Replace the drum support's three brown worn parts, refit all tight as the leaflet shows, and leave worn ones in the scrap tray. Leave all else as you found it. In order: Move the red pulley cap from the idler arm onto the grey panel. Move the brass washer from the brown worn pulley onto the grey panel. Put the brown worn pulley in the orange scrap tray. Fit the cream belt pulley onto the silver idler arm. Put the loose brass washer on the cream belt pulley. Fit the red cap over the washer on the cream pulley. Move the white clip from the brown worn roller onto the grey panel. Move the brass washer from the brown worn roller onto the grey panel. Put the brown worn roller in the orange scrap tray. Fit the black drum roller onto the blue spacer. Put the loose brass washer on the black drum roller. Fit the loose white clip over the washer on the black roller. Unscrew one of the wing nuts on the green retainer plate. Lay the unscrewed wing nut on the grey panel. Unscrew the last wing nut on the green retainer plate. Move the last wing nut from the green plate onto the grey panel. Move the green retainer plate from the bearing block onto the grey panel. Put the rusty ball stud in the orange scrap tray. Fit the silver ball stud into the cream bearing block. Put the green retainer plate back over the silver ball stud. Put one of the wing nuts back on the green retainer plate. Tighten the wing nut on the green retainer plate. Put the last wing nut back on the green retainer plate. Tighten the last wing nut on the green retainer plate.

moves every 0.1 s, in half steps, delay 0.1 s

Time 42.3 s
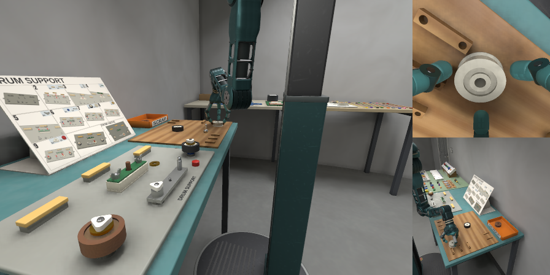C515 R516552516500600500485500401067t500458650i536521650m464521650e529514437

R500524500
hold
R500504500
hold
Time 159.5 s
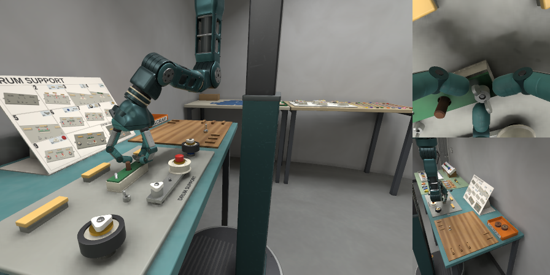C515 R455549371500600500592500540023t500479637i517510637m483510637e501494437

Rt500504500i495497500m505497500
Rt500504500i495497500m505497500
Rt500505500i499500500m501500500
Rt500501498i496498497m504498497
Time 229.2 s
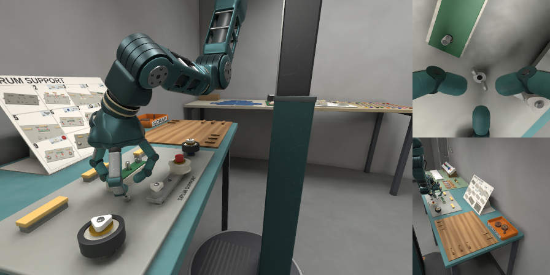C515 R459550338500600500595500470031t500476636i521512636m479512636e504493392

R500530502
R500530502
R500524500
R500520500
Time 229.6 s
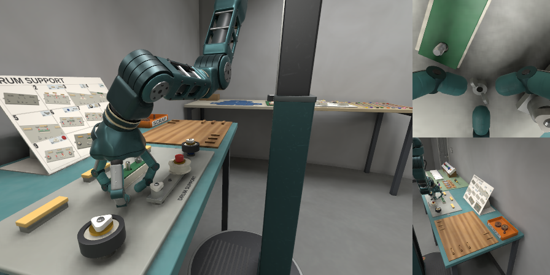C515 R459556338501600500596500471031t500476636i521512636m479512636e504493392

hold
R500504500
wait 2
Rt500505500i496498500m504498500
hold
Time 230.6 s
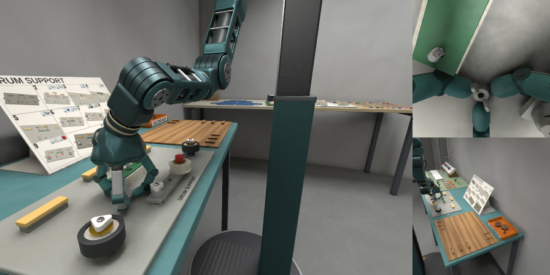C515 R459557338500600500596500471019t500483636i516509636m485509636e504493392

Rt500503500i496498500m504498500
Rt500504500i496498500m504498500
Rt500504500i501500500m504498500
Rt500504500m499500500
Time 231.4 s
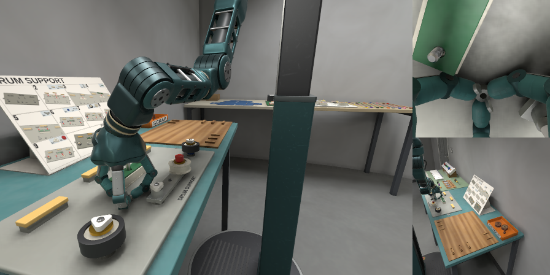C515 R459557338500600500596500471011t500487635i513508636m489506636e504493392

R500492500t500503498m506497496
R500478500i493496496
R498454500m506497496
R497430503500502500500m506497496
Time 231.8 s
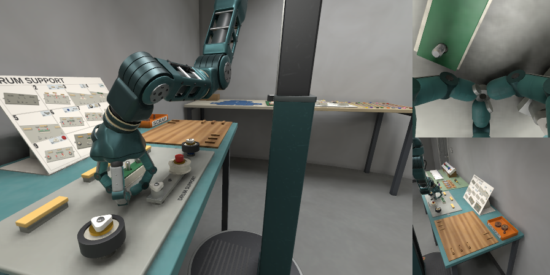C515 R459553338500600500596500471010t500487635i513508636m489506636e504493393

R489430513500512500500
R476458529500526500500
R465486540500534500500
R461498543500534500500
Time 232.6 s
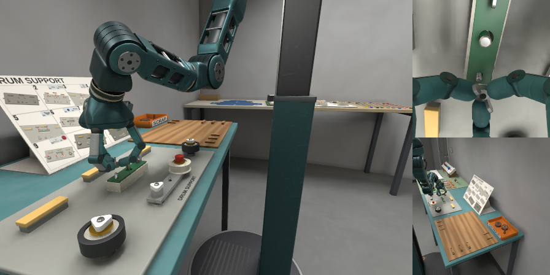C515 R449543349500600500581500442010t500487635i513508636m489506636e499492394

hold
R500500500
Ri492496495m506498496
R498504500500500498500m506498496
R498516499499500494500m507498496
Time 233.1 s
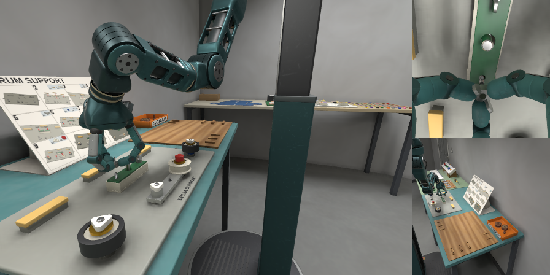C515 R449544349500600500581500441010t500487635i513508636m489506636e499492394

R498520499499500494500t500502499m507498496
R498516499m507498496
R500510500m507498496
R500508500m506498496
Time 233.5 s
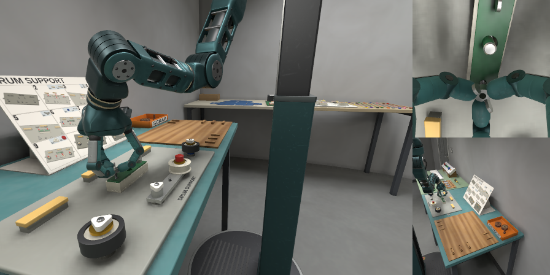C515 R449547349503600500581498441010t500487636i513508636m489506636e498492394

R500510500m506498496
R500510500m506498496
R500510500m506498496
Rm506498496
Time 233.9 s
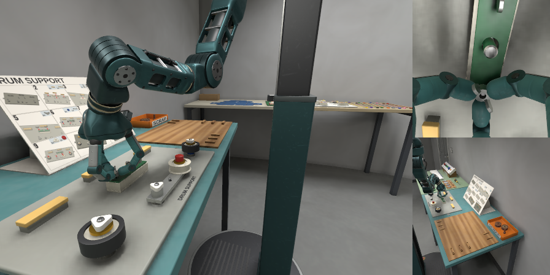C515 R449549349503600500581497441010t500487636i513508636m489506636e498492394

Ri492496495m506498496
Ri492496495m506499497
Ri492496495m506499497
Rt500501499i496498497m503499498
Rt500500499i499500500m501500500
R498502500t500499500i501500500m499500500
Rt500498500i501501500m498501500
R500500502t500497501i502501500m498501500
R502494501501500504500t500497500i502501500m497502500
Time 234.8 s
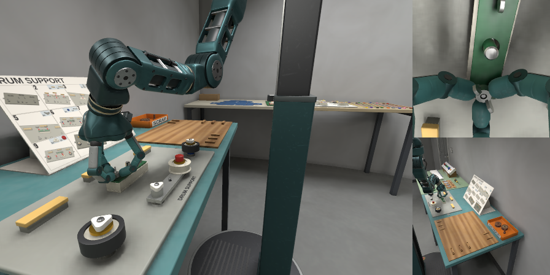C515 R449550349503600500581498441015t500485636i515509636m488507636e498492394

R502492501501500506500t500492500i507504500m492505500
R502494501t500487501i510506500m488507500
R502496501i508505500
R500496500m494504501
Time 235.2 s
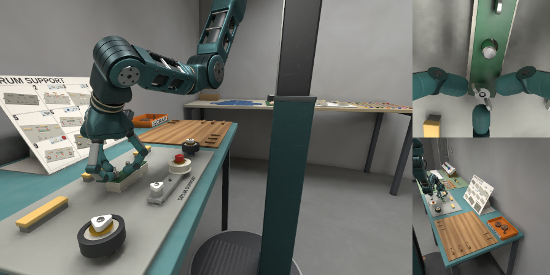C515 R449548350500600500581500441037t500473636i524514636m477513636e499492395

R499496486t500498500
R496498462
R504500466
R518500499
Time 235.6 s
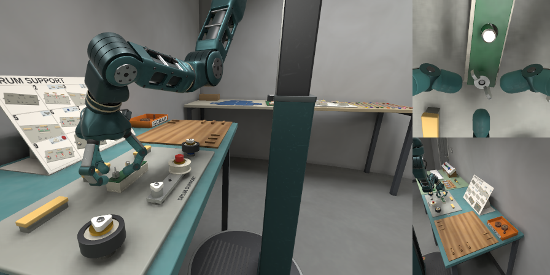C515 R449548344500600500581500441041t500471636i525515636m475514637e498489390

R529500534
R533500547
R512500540
R482502527
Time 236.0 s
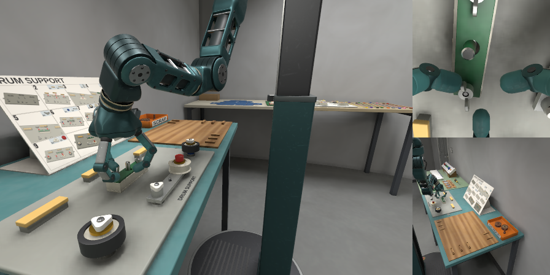C515 R454548352500600500581500442042t500471637i525515636m475514637e503495398

R453500510
R445500502
R456500490
R485500473
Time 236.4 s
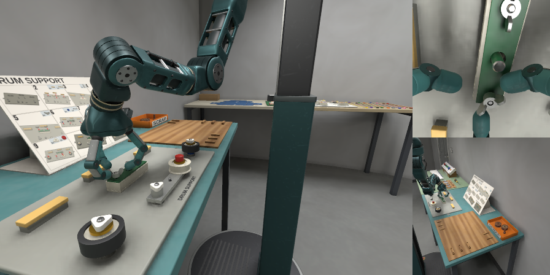C515 R445548352500600500581500442042t500471637i525515636m474515637e498493396

R512500458
R525498450
R530498465
R532498498
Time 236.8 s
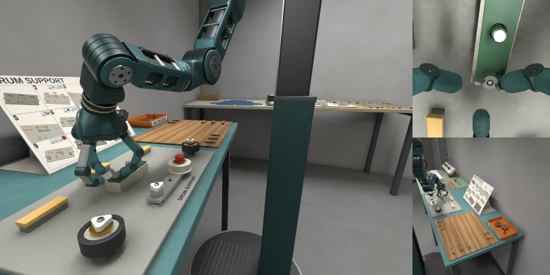C515 R449548344500600500581500442043t500471637i526515637m475515637e497489390

R533502533
R531500548
R513500544
R483500529
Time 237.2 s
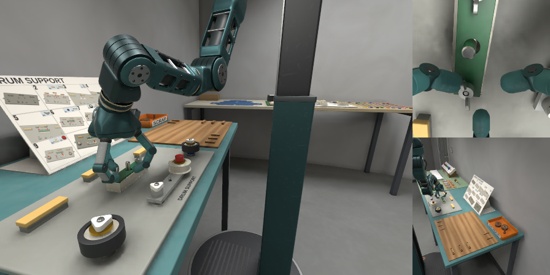C515 R454548352500600500581500442042t500470637i526515637m475515637e502495398

R455500511
R445502504
R456502490
R484500471
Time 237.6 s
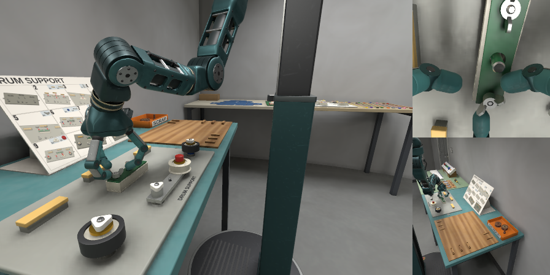C515 R445548352500600500581500442042t500471637i526515637m474515637e498493396

R512498456
R525498450
R531498467
R533498500
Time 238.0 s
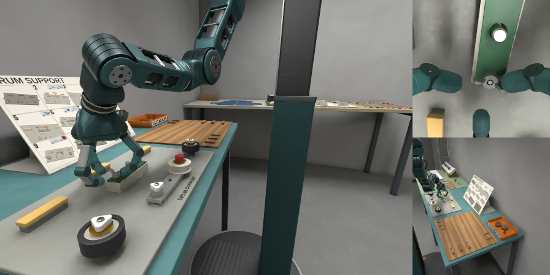C515 R449548344500600500581500442043t500471637i526515637m475515637e497489390

R533502533
R531502548
R513500544
R483500529
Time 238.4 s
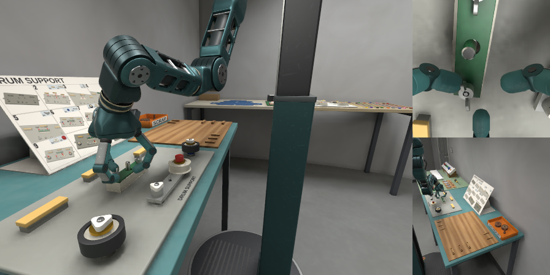C515 R454548352500600500581500442042t500470637i526515637m475515637e503495398

R455500509
R445502502
R456500490
R485500473
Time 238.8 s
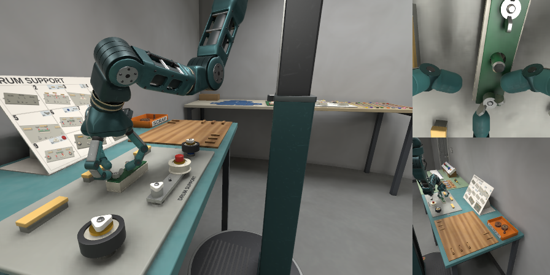C515 R445548352500600500581500441042t500471637i526515637m474515637e498493396

R506500467
R511498479
hold
hold
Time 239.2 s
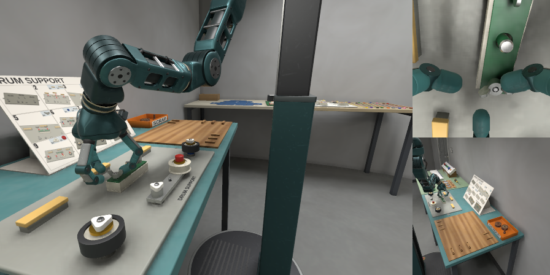C515 R446548348500600500581500441042t500471637i526515637m475515637e497491393

hold
hold
hold
R510500481i499499500
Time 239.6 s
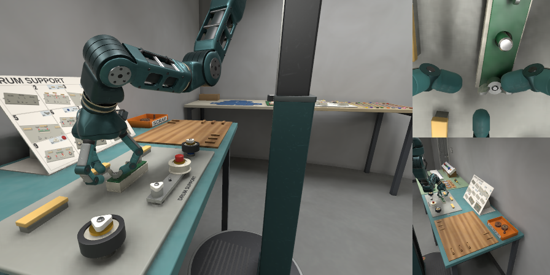C515 R446548348500600500581500442043t500471637i526515637m475515637e497491393

R520500466
R529500484
R534500518
R534502543
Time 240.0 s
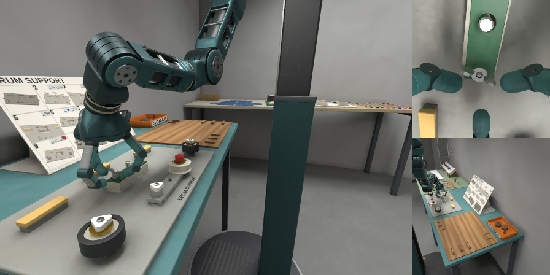C515 R451548346500600500581500441042t500471637i525515637m475515637e500491392

R526500547
R499500537
R468500519
R448500505
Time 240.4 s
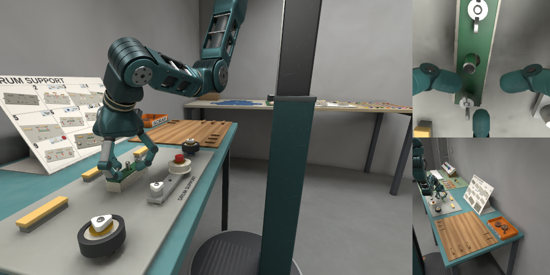C515 R451548353500600500581500442042t500471637i525515637m474515637e501495398

R446502499
R468500481
R499500463
R521498453
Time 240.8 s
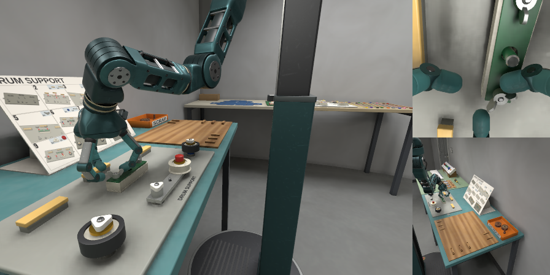C515 R445549350501600501581500441042t500471637i525515637m475515637e497491393

R528498456
R532498481
R533500516
R531502542
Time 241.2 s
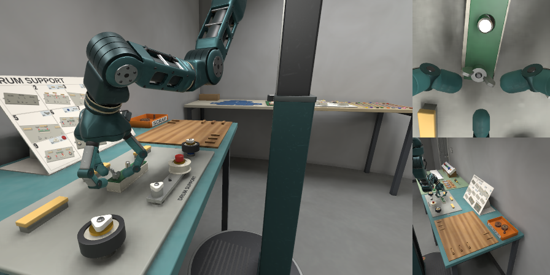C515 R451548346500600500581500441042t500471637i525515637m475515637e500491392

R524500547
R500502539
R468500520
R448500505
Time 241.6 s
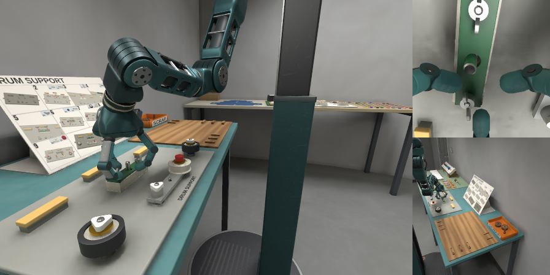C515 R451549353500600500581500442042t500471637i525515637m474515637e501495398

R446500497
R468500481
R499500463
R521500451
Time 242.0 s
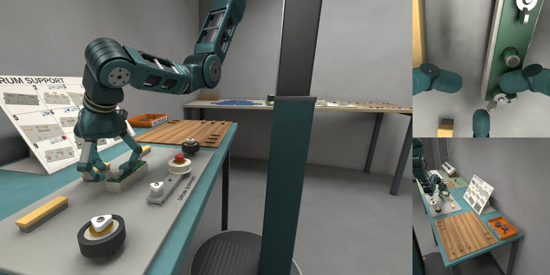C515 R445549350501600500581500441042t500471637i525515637m474515637e497491394

R528498454
R532498481
R534500518
R532502544
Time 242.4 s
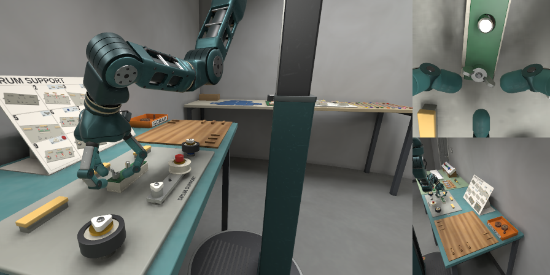C515 R451549346500600500581500441042t500471637i525515637m475515637e500491392

R524500547
R499500537
R468500519
R448500505
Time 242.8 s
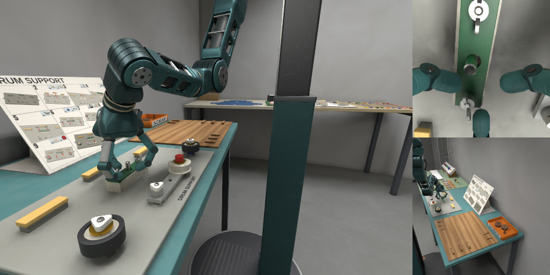C515 R451549353500600500581500442042t500471637i525515637m474515637e501495398

R446502497
R468500481
R499500463
R521498453
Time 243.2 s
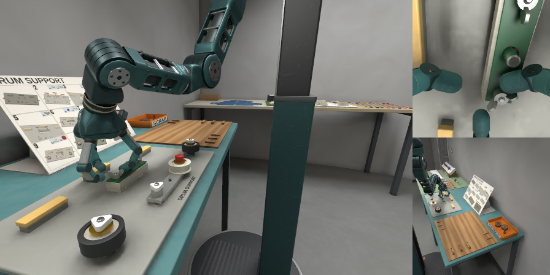C515 R445549350501600500581500441042t500471637i525515637m475515637e497491393

R528498456
R532498481
R533500516
R531502542
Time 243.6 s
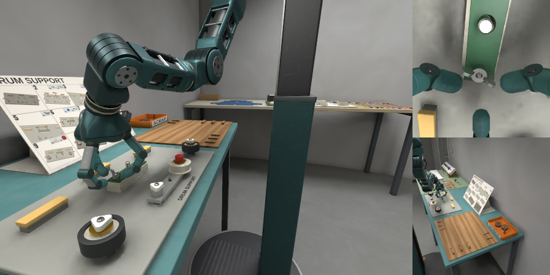C515 R451549346500600500581500441042t500471637i525515637m475515637e499491392

R524500547
R500500539
R468500520
R448500505
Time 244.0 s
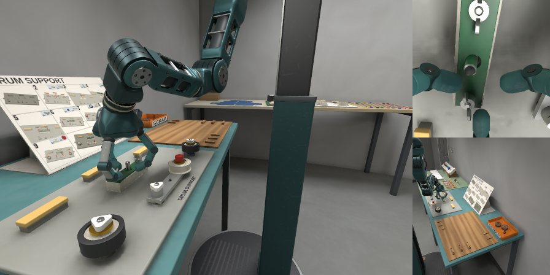C515 R450549353500600500581500442042t500471637i525515637m474515637e501495398

R446502497
R468502479
R498500468
R512498472
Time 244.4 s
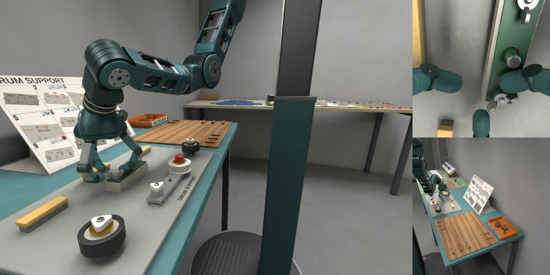C515 R445549350501600500581500441042t500471637i525515637m474515637e497491394

hold
hold
hold
hold
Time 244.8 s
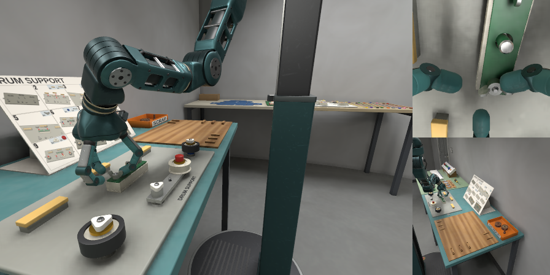C515 R446549348500600500581500442042t500471637i525515637m475515637e497491393

hold
R511498479i500500499
R522500465
R529498482
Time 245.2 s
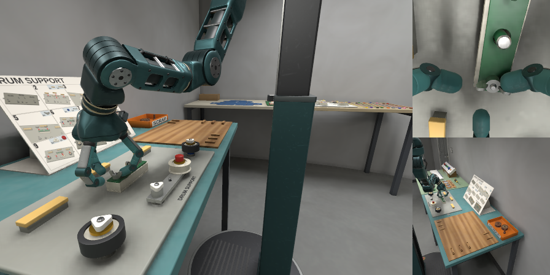C515 R448549345500600500581500442043t500471637i526515637m475515637e497489390

R532500519
R534502543
R526500547
R499500537
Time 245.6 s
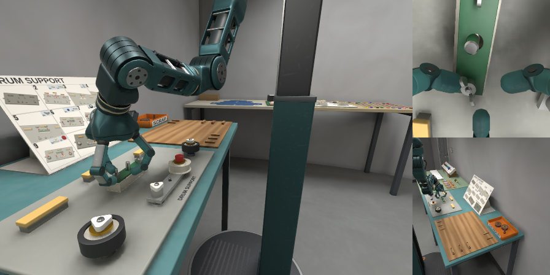C515 R454549351500600500581500442042t500470637i526515636m475515637e502495397

R466500519
R448502505
R446502497
R468500481
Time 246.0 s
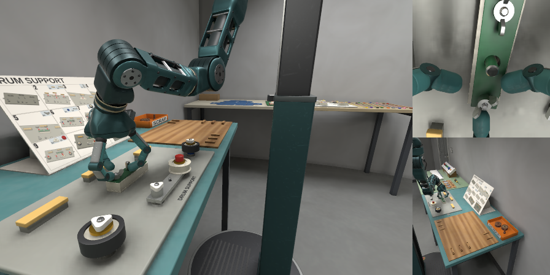C515 R446549353500600500581500442043t500471637i526515636m474515637e498493396

R499498465
R521498453
R528498456i500500501
R532498481
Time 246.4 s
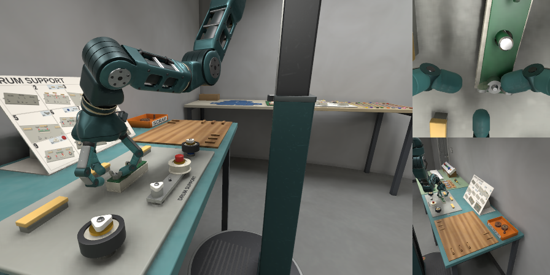C515 R448549345500600500581500441043t500471637i526515636m475515637e497489390

R533500516i499499500
R531502542
R524500547
R499500537
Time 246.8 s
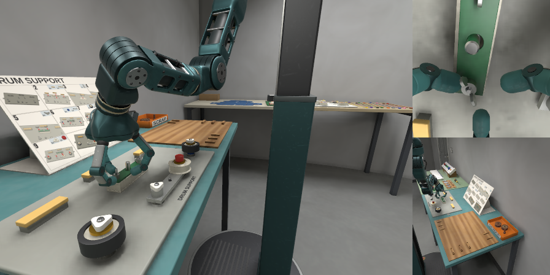C515 R454549351500600500581500441042t500470637i526515637m475515637e502495397

R468500519
R448500505
R446502499
R465500482
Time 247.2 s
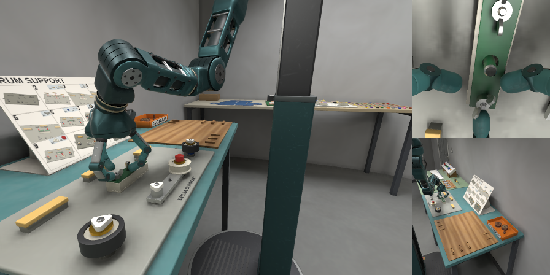C515 R446549353500600500581500442043t500471637i525515637m473516637e498493397

R494500468m502499499
R510498473
hold
hold
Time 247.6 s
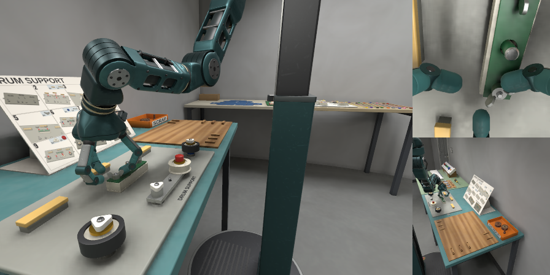C515 R445549350500600500581500442042t500471637i526515637m475515637e497491393

hold
R503498487
R505498488
hold
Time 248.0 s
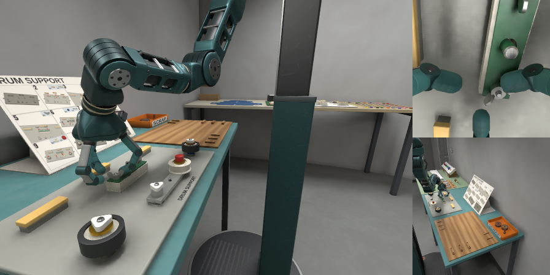C515 R445549350500600501581500442042t500471637i526515637m475515637e497491393

R504498491
R506498490t500497500i502501499m498501500
R516498496t500494505i508504507m493504507
R527494499t500492507i510506509m492504508
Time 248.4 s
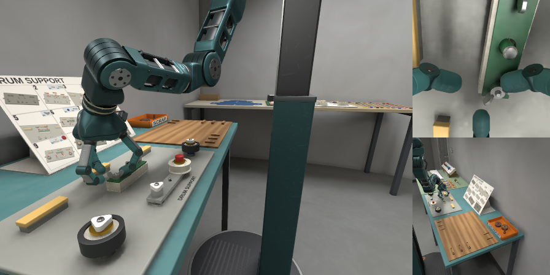C515 R446549350500600500581500442046t500468638i526515637m472516638e497491394

R527482499t500494506i512507510
R513466503t500497503
R509450510500494500500i500500501
R511442520500486500500i497498498
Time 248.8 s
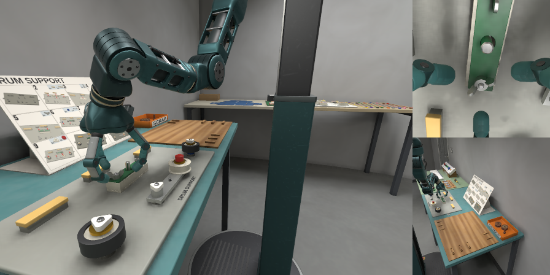C515 R450543350500600500582500443062t500462644i537521647m467519644e500493395

R518448529500476500500
R526456537500468500500
R531462540500466500500
R532464537500466500500
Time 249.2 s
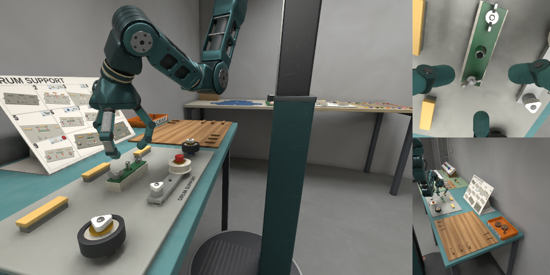C515 R454533357499600499592500460060t500462644i534519645m467519644e504498403

R530466536502466500500
R525468533502470500500
R519474526501476498500
R515482519500484498500
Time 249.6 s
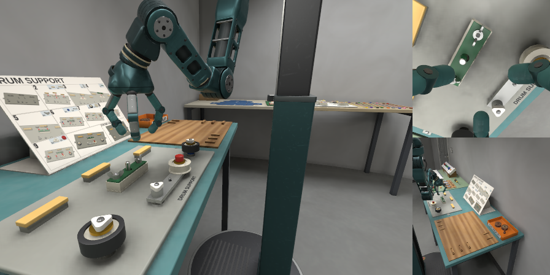C515 R460526364500600500598500481060t500462644i534519645m467519644e508501409

R509492510500492500500
hold
hold
hold
